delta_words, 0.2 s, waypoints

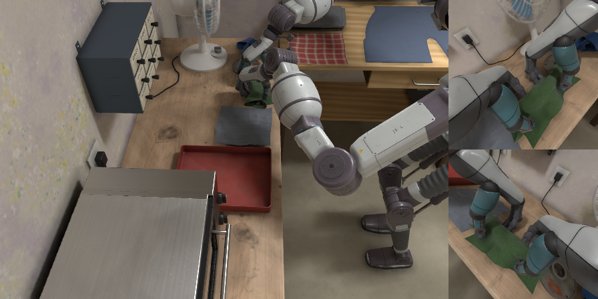R 85 1012 1315, 3 99 -15, -97 -1 -26, 49, tips 24 26 153, 30 99 155, 5 92 155. L 72 1009 1217, 5 99 14, 91 1 -41, 51, tips 24 -10 153, 30 -85 155, 6 -78 156. Base. Camera 1855, -3 74 67, 100 4 0

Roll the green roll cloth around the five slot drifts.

R down 3 tipright 1 close 15t498508499i500495500m500496499 L down 3 tipaway 1 close 21t498488500i500506499m500507498 B500500500
